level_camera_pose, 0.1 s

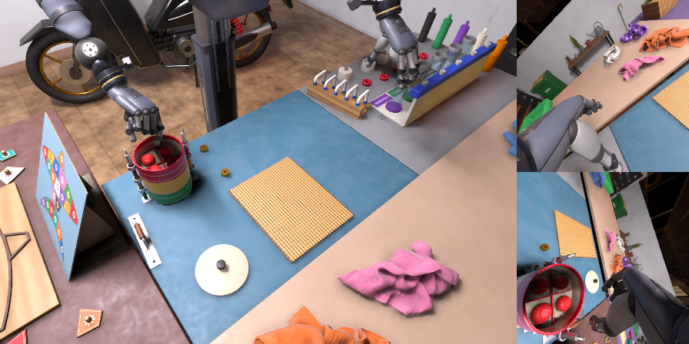R -282 565 586, -6 90 -42, 97 -5 -24, 32, tips 15 14 124, 15 79 125, 6 44 74, -10 41 66, -21 39 59. L 341 475 748, 0 100 0, -56 0 83, 96, tips 15 12 123, 21 -106 124, 4 -106 125, -13 -107 122, -28 -104 102. Base. Camera 818, 1 76 65, 100 -1 0
R429641396494590458597495476032t500500500i500500500m500500500r500500500l500500500 L585619437500600500444500583096t500500500i500500500m500500500r500500500l500500500 B500500500

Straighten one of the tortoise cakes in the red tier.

R429642397489590457594495465032r500500501l501500500
